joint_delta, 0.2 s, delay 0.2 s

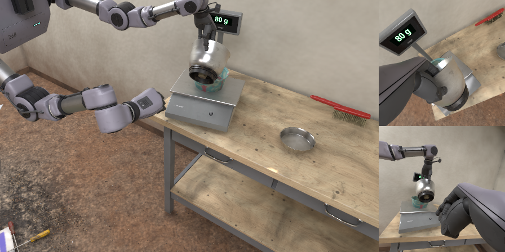R joints 49 5 69 76 -86 -34, 657 -74 1114, -9 70 -71, 52 64 57, 0, tips 21 44 80, 20 47 124, 5 44 74, -11 40 66, -27 38 60. L joints 76 -1 39 -16 -106 82, 713 291 1170, 9 -38 -92, -13 -92 37, 0, tips 16 -41 122, 21 -57 124, 5 -53 125, -11 -55 122, -33 -70 109. Torso joints 500. Base. Camera 1064 -836 1733, -26 72 -64, 93 37 5

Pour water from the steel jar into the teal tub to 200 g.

R502499497500501498500t500500500i500500500m500500500r500500500l500499500 L506509497518499499500t502473486i499516493m500511494r500505498l497502500 B500500500
